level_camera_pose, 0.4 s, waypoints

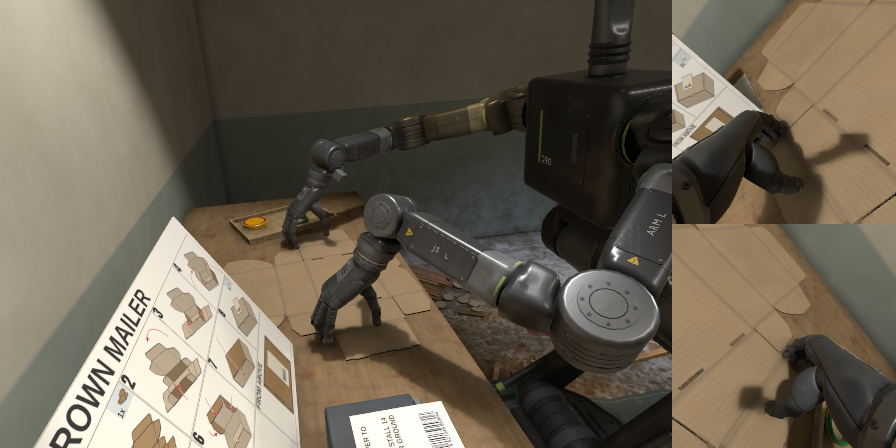R -93 456 1004, 15 99 6, -90 16 -40, 73, tips 15 3 125, 21 92 125, 4 91 125, -12 92 122, -27 93 108. L 3 456 615, 16 99 1, 98 -16 6, 74, tips 15 -3 125, 21 -92 125, 4 -91 125, -12 -91 122, -28 -93 108. Base. Camera 1277, -2 39 92, 100 6 0
R477614501515599506410516460073t500500500i500500500m500500500r500500500l500500500 L501614404516599501598484506074t500500500i500500500m500500500r500500500l500500500 B500500500

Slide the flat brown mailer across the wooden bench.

R490615503517598505407517468073i501497500m500499500 L506615404518598499598482498073i500502500
